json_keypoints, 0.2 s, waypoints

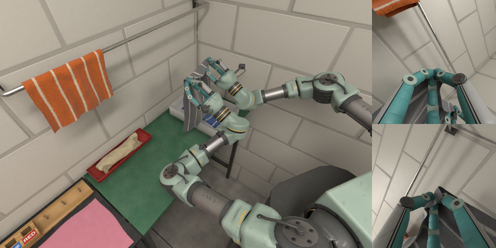R 751 76 1187, 80 41 44, 39 20 -90, 0, tips 0 -9 147, 3 4 146, -6 3 148. L 618 216 1200, 78 45 44, -38 -23 90, 0, tips 0 7 148, 5 -5 147, -4 -7 148. Base. Camera 35 440 1625, 66 -23 -72, -36 -93 -3
{"right": {"points": [654.4, 27.0, 1134.2, 746.6, 73.9, 1195.9, 754.4, 77.9, 1177.9], "thumb": [0.0, -8.8, 147.2], "index": [3.0, 3.8, 146.4], "middle": [-6.3, 3.0, 147.6]}, "left": {"points": [524.4, 162.3, 1147.3, 614.0, 214.0, 1209.0, 621.5, 218.5, 1191.0], "thumb": [0.0, 6.9, 147.7], "index": [4.5, -4.8, 147.0], "middle": [-4.3, -6.8, 148.0]}, "base": [0.0, 0.0, 0.000]}

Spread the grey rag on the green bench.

{"right": {"points": [654.1, 27.8, 1133.7, 735.9, 69.4, 1218.6, 763.8, 83.7, 1155.5], "thumb": [0.0, 24.9, 122.5], "index": [-32.0, -18.4, 107.6], "middle": [33.6, -19.0, 107.0]}, "left": {"points": [524.6, 162.1, 1147.1, 603.7, 207.6, 1233.1, 631.5, 224.4, 1167.9], "thumb": [0.0, -27.1, 121.4], "index": [-32.1, 18.4, 107.1], "middle": [34.0, 19.8, 105.8]}, "base": [-0.9, 0.3, 0.234]}
